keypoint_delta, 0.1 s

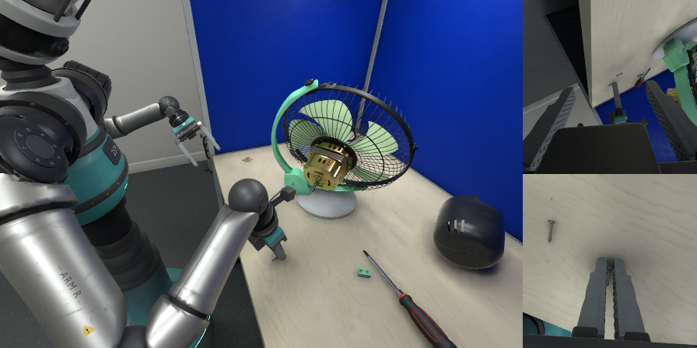R 29 493 361, 26 94 20, 60 0 -80, 6. L -195 409 688, 60 53 -60, 80 -42 43, 80. Camera 507, -2 58 81, 100 3 0

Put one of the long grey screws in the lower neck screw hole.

R500496504499502492494501505 L500500500
